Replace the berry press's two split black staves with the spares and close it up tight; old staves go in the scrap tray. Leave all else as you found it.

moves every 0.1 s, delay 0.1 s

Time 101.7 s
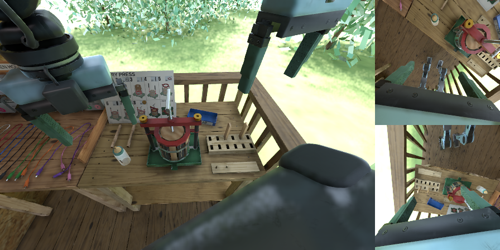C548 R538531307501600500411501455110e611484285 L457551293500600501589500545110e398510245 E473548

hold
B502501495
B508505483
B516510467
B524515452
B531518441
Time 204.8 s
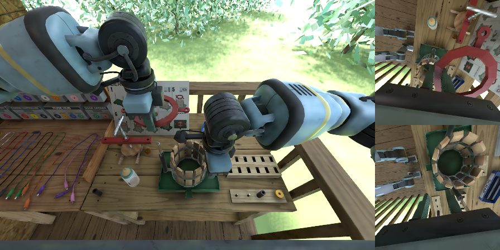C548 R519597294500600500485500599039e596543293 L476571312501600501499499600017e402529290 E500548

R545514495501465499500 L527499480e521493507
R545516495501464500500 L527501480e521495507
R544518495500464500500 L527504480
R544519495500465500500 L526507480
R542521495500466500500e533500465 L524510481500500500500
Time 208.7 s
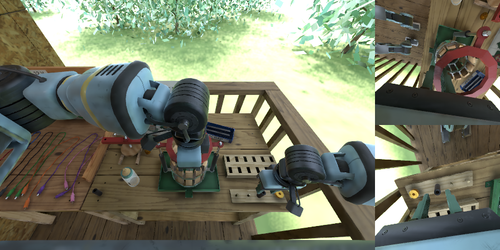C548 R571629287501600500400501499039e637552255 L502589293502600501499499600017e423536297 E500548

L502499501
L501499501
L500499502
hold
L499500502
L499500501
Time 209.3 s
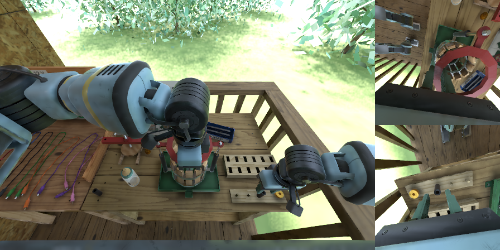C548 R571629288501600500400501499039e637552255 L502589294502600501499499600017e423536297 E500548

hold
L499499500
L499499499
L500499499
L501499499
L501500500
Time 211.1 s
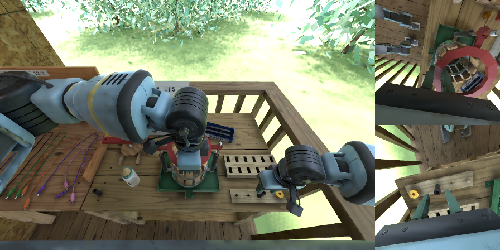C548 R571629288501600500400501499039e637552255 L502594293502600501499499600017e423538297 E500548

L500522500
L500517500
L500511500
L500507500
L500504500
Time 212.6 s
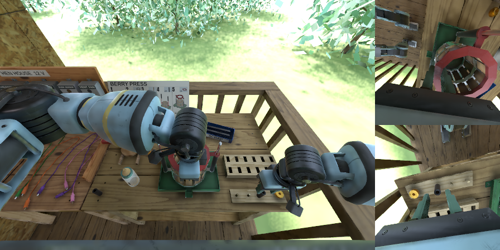C548 R571629288501600500400501499039e637552255 L501605294501600502499498600017e424545297 E500548

L500490500
L498481501500501500500
L490477500500505501500
L480479499500510501500
L466484498500517500500
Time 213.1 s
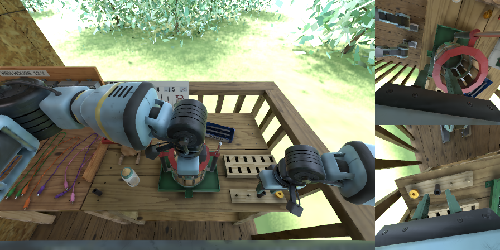C548 R571629288501600500400501499039e636552255 L500598294500600502502498600039e422541297 E500548

L455490498500523500500e454491487
L450495497500525500500
L449497497499525501500
L448499497499526501500
L449500497500526501500
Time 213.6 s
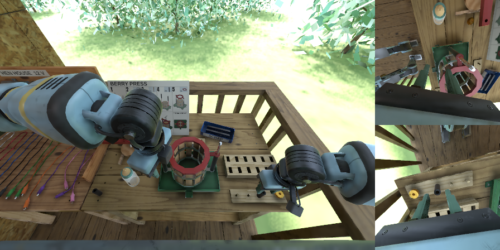C548 R571629287501600500400501499039e637552255 L477593292501600502540498591039e399537289 E500548

L449502497500526501500
L449503497499526501500e455500462
L449505497499526501500e457500458
L450507497500526501500e462503456
L450511497500526501500e466505454
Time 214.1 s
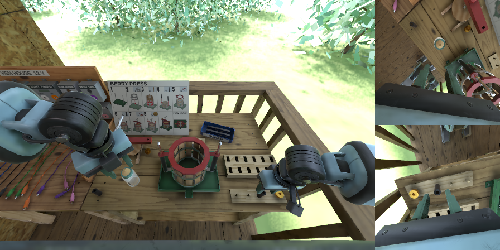C548 R571629287501600500400501499039e637552255 L449594290501600502578499562039e374539269 E500548

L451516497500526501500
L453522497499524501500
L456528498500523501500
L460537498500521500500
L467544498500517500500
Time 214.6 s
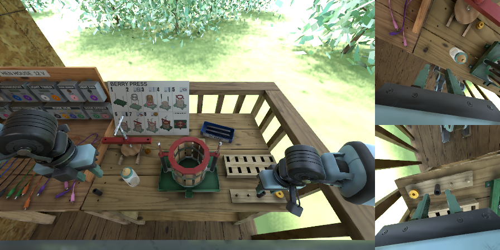C548 R571629288501600500400501499039e637552255 L424604289500600501598500522039e360543245 E500548

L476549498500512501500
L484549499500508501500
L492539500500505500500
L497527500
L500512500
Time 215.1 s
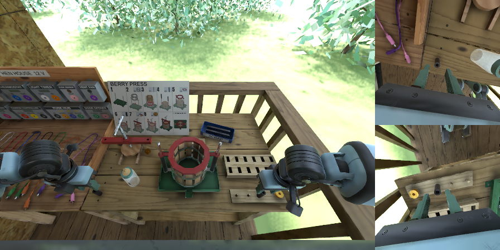C548 R571629288501600500400501499039e637552255 L412628288500600501600500501039e358548238 E500548

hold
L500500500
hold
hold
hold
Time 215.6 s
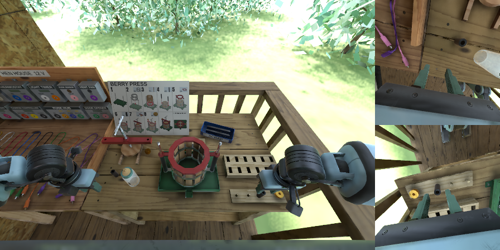C548 R571629288501600500400501499039e637552255 L412632288500600501600500500039e358549239 E500548

L500499500
L501492501500499500500e500493502
L502484505500497500500e500494502
L507480514500492500500e503496510
L512482522500486500500
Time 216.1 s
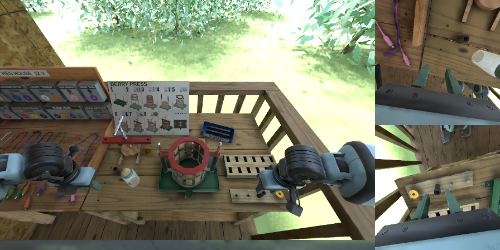C548 R571629288501600500400501499039e637552255 L412628289500600501600500502039e358547239 E500548

L517489533500481500500
L519499536500479500500
L518509533500481500500
L514517525500485500500
L508520515500490500500
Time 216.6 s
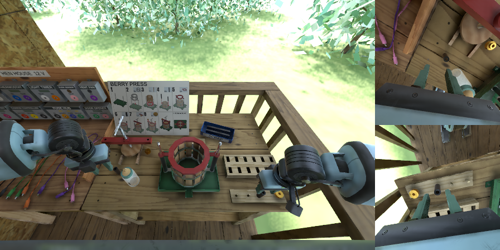C548 R571630288501600500400501499039e636552255 L420625305500600501594500534039e364550254 E500548

L503517506
L500510501501499499500
hold
L500500500
hold
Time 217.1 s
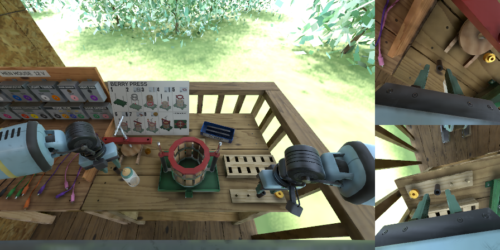C548 R571630288501600500400501499039e637552255 L422632309501600501590499543039e368553259 E500548

hold
R500506499 L502505502
R500513498 L503511503
R500517499 L502517502499500501500e506504508
R500518500 L500519501
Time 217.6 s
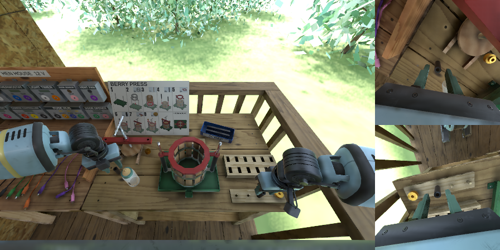C548 R571633287501600500400501499039e636553256 L423635310501600501591499542039e368554260 E500548

R500515500 L500516501
R500511499 L500512499
R500505500 L500505500
hold
L500500500
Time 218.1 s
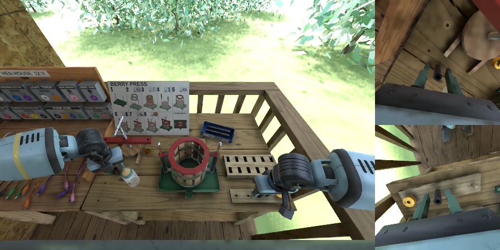C548 R571639287501600500400501499039e635556256 L423641310500600501590500543039e370556262 E500548

R500500500500500500461 L500500500500500500461
hold
hold
hold
hold
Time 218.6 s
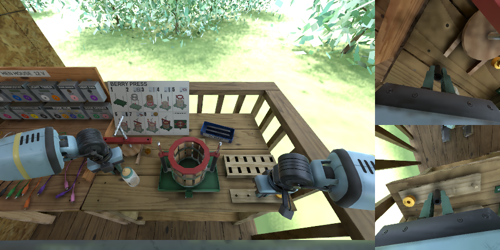C548 R571639287501600500400501499017e635556256 L423641310500600501590500543016e370556262 E500548

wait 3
R500491500 L500490500
R499479500 L501478500
R498465501 L503462500500501500500
R496454503 L506451500500502500500
R491448505 L512445501500503500500
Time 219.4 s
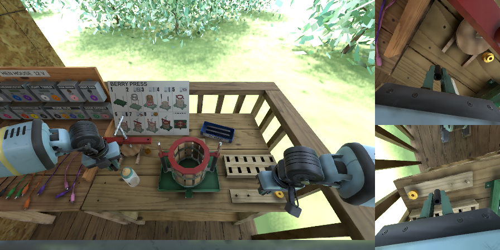C548 R570628287501600500400501499017e636553255 L424629310500600501591500542016e369553261 E500548

R486446508e496480512 L517444500500504500500e502478507
R481447510e489479521 L524445500500505500500
R476450513e484480527 L529449500499506500500
R471455515e478482532 L535454500499508500500
R467459518e475483534 L540458500500510500500
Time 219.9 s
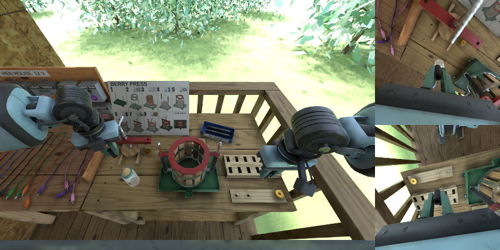C548 R561600292501600500400501499017e633542263 L436600310500600501594500533016e371542265 E500548

R462462520e470483536 L545462499500511500500
R460466521e463481536 L547466499500511500500
R458470522 L549469500500511499500
R457473523 L549472500500511499500
R460481520 L547480500500511500500
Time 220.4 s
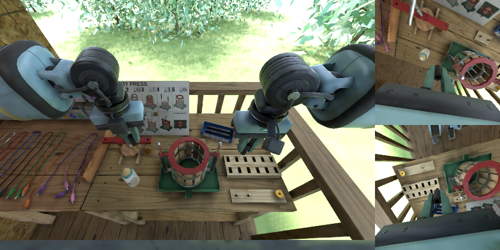C548 R540581303501600500400501499017e615533282 L461581309500600501599500513016e386533281 E500548

R465488518 L542487499500510500500
R477500512 L529499499500506500500
R489508506 L515507500500503499500
R496508502 L506508500
hold
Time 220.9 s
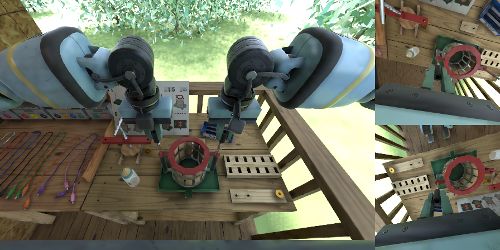C548 R526579310501600500400501499017e600531291 L477578309500600501600500501016e402531290 E500548

hold
hold
R500500500
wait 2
R500502500 L500501500
R500504500 L500503501e500499500
R500505500 L500506501e501498500
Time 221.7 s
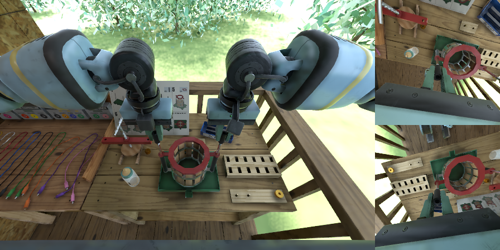C548 R526579310501600500400501499017e600531291 L477579309501600501600499501016e402531290 E500548

R500506500 L500506500e500500500
R500506500e500500500 L500505500
R500506499 L500507500
R500504500 L500506500
R500506500 L500506500
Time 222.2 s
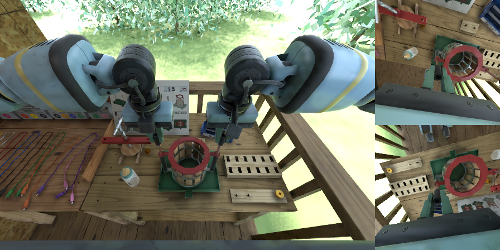C548 R526582309501600500400501499017e600531291 L477582309501600501600499501016e402531290 E500548

R500505500 L500504500
R500500500 L500500500
hold
hold
hold
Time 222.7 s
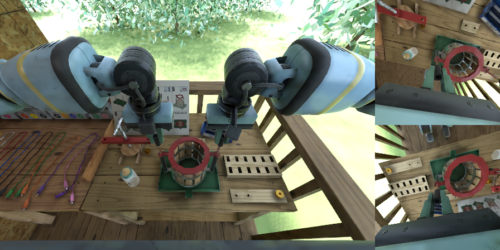C548 R526583309501600500400501499017e600532291 L477582309501600501600499501016e402532290 E500548

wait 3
R501500500 L501500501
R502501500
L500501502
R501501501 L499501502
L498500501
R500501502 L498500500
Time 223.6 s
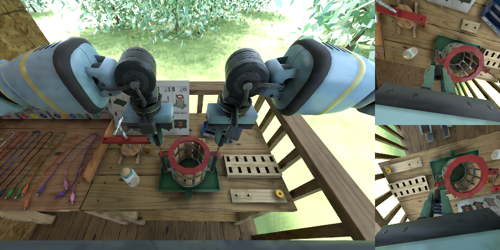C548 R526583310500600500400500499017e601532291 L477583309501600500600499501016e402532290 E500548

R499501501
L499500499
R499500500
R499500499 L500500499
R499500498 L501500499
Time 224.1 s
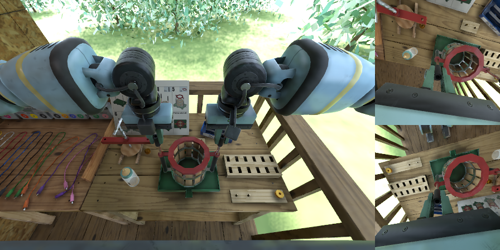C548 R526583310501600500400501499017e600532291 L477583309501600501600499501016e401532290 E500548

R501500498 L502500500
hold
R501500499 L501500501
R502500500 L500500502
hold
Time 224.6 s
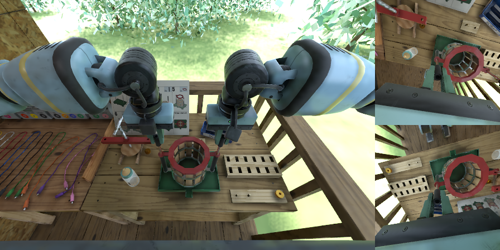C548 R526583309501600500400501499017e601532291 L477583309500600500600500501016e402532290 E500548

R501500500 L500500501
R500501500 L499501500
hold
R500502500 L500502500
hold
hold
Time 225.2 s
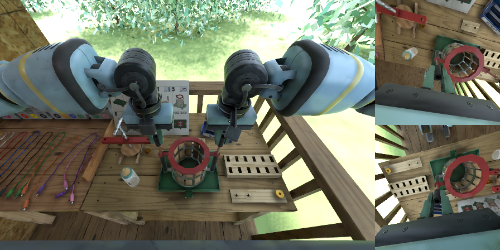C548 R526584309501600500400501499017e601533291 L477583309501600501600499501016e402532290 E500548

hold
R500507500 L500507500
R500515500 L500515500
R500522500 L500523500
R500525500 L500526500
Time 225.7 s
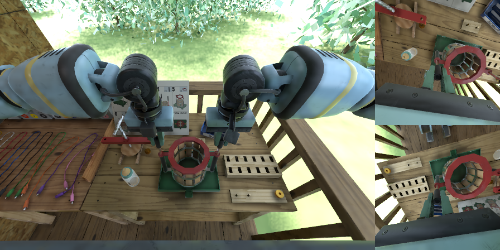C548 R526587310501600500400501499017e601534291 L477586309500600501600500501016e402534290 E500548

R500522499 L499523499
R500516499 L500516499
R500511500 L500511500
R500508500 L500509500
R500504500
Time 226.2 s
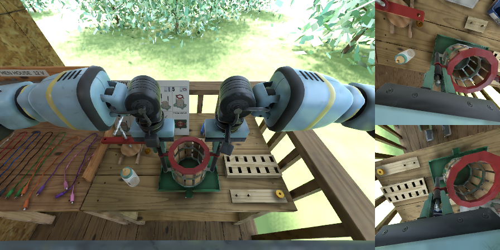C548 R526597310501600500400501499017e601540291 L477597309501600501600499501016e401540290 E500548

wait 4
L500500500
hold
hold
hold
R500501500500500500515 L500500500500500500515
hold
hold
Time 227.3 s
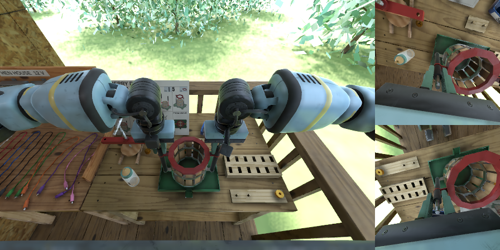C548 R526598310501600500400501499029e601540291 L477598309501600501600499501026e401540290 E500548

hold
R500496500 L500498500
R500486500 L500492500
R501475500500500500513 L500485500500500500511
R501465500 L500479500
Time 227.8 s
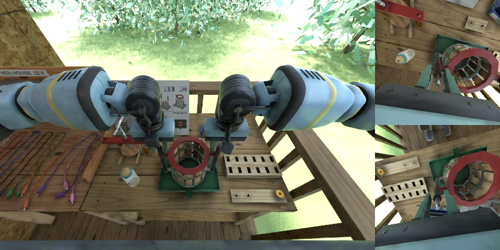C548 R526594309501600500400501499031e601539291 L477595309501600501600499501031e401540290 E500548

R502458500500502500500 L500474500
R506455498500504500500 L499467502
R513462496500507500500 L497462503
R520482493500511500500e517488489 L493461505
R527503491500515499500 L488465508
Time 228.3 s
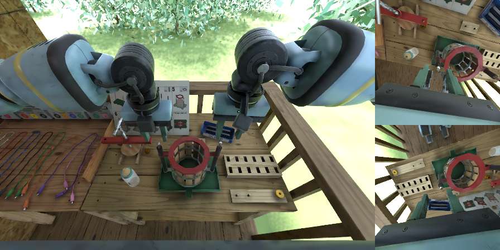C548 R530574308500600500400500507044e603530289 L476579310501600501600499501042e401532290 E500548

R533521488499519499500 L483476512
R538530487499521500500 L478489515
R541534486500523500500 L472501519
R541534485500523500500 L467508521e481503488
R540534485500523500500 L464511523
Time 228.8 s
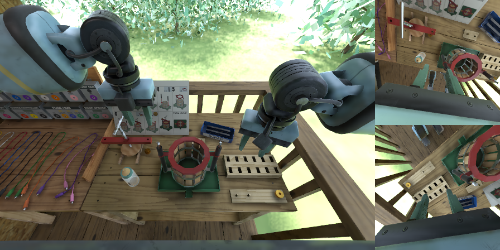C548 R550587302501600500410501544044e620535278 L464571317501600500600499501042e395529286 E500548

R540533485500523500500 L463511524
R541533485500523500500e527512461 L463512524
R541533486500523500500e524510460 L462512524
R541534485500523500500e521509459 L462511525
R541535485500522499500e519509459 L464514524
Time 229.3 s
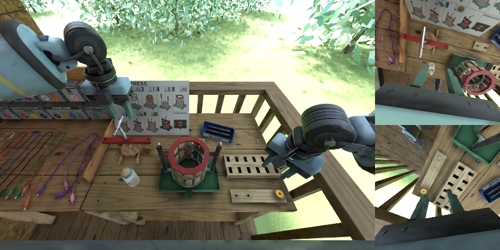C548 R571605294500600500436500577044e636542258 L444577330501600500600499501042e386532280 E500548

R540536486500522499500e515507462 L469519520
R534539488500519500500e511507468 L476525515
R525545491500514500500e505508482 L484529510
R516547494500509500500e501508495 L491529506
R507536497 L497522503
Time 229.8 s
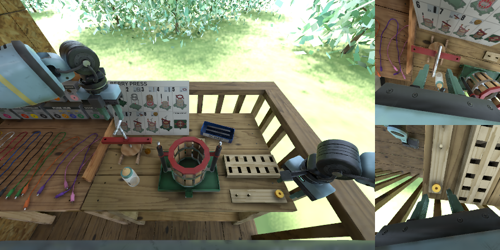C548 R589627288501600499466501594044e643547240 L431589339501600500600499501042e383538278 E500548

R502523499500501500500 L499513501
R500510500 L500505500
hold
L500500500
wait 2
L500508499
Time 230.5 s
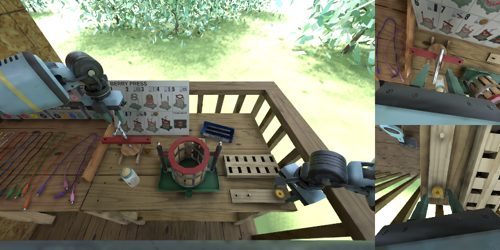C548 R590635287500600500468501595044e643549241 L430594339501600501600499501042e382540278 E500548

L499516499
L499521499
L500522500
L500519500
L500513500
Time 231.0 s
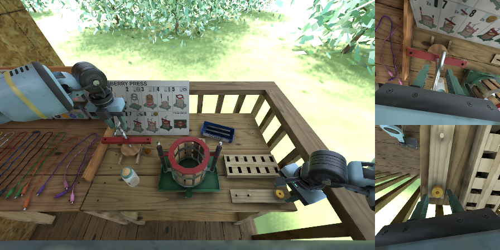C548 R590635287501600500468501595044e643549241 L430602339501600501600499501042e382544277 E500548

L500506500
hold
hold
L500500500500500500460
L500500500500500500460
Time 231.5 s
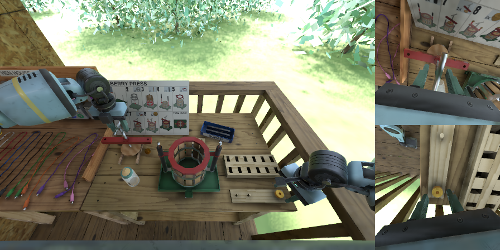C548 R590635287500600500468501595044e643549241 L430606339501600501600499501042e382545277 E500548

L500500500500500500467
hold
hold
hold
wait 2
L500489500
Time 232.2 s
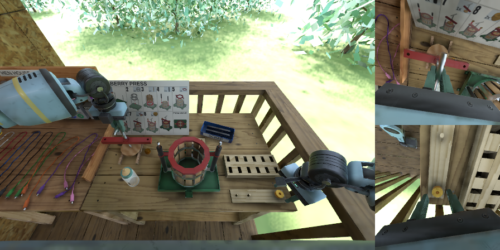C548 R590635287500600500468501595044e643549241 L430606339500600501600500501012e382545278 E500548

L501475500
L508455500501500500500
L516441498
L527439496e511472508
L536444494e518472512
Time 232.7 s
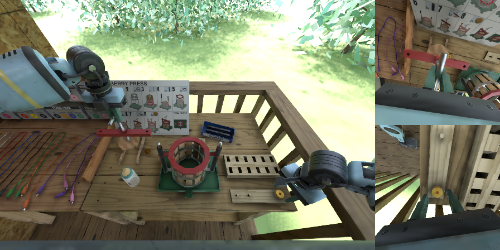C548 R590635287501600500468501595044e643549241 L434587338500600500600500501012e384539279 E500548

L545453492e525477516
L551460491e528480517
L556467490e533483517
L558469488e538481517
L558472486e538482514
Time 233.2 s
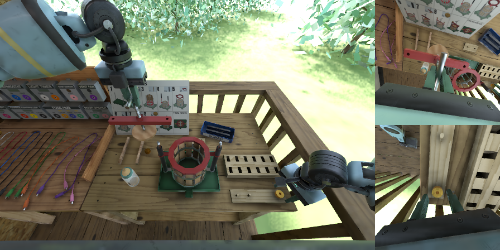C548 R590635287501600500468501595044e643549241 L460566333500600500600500501012e397528287 E500548

L557473483e540482512
L554473478e538484509
L552473472e537479505
L546476465e530472499
L538483462e523474496
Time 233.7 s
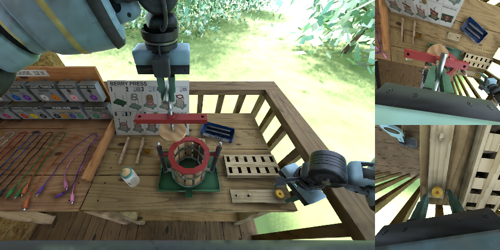C548 R590635287501600499468501595044e643549241 L490553322500600500600500501012e418518293 E500548

L528500467e516489499
L519518476e509505503
L510525487e504510504
L504522495e500509503
L500511498e500506502
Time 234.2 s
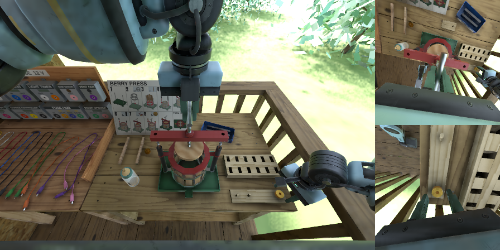C548 R590635287500600500468501595044e643549241 L501559309500600501600500501012e426514293 E500548

Le498501500
hold
L500497500
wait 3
L500498500
L500501500
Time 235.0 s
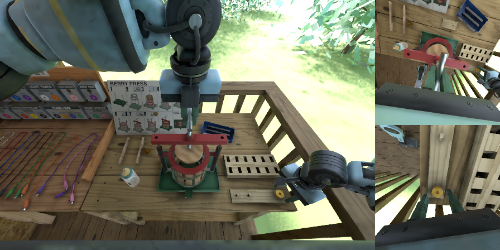C548 R590635287501600500468501595044e643549241 L501561308500600501600500501012e426516294 E500548

L500503500
L500503499
L500503499
L500503500
L500503500
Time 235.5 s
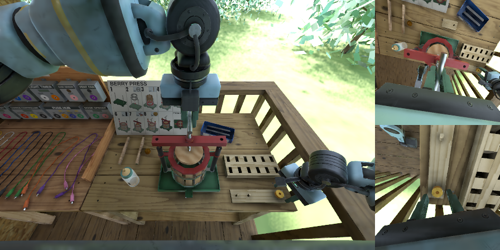C548 R590635287500600500468501595044e643549241 L501564308500600501600500501012e425517294 E500548

L500503500
L500502499
L500497500
hold
hold
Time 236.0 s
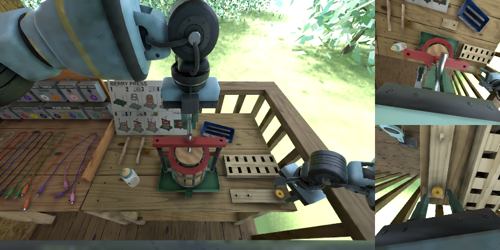C548 R590635287501600500468501595044e643549241 L501565309500600501600500501012e425518295 E500548

hold
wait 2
L499498499
L499498498
L500498498
L501498499
